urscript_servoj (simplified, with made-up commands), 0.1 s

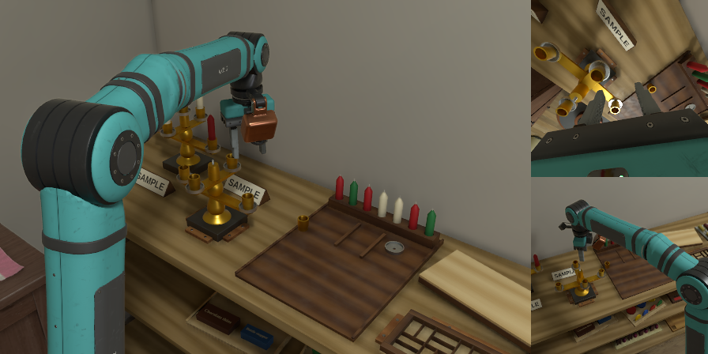R joints -26 9 90 -1 81 142, 680 303 184, -1 -2 -100, 90 -43 0, 53. Camera -79 -537 782, 60 62 -51, 71 -70 -2
servoj([-0.4580, 0.1650, 1.5760, -0.0121, 1.4157, 2.4760])
rq_move(132)

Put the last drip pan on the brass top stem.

servoj([-0.3777, 0.1675, 1.6052, -0.0486, 1.3995, 2.2545])
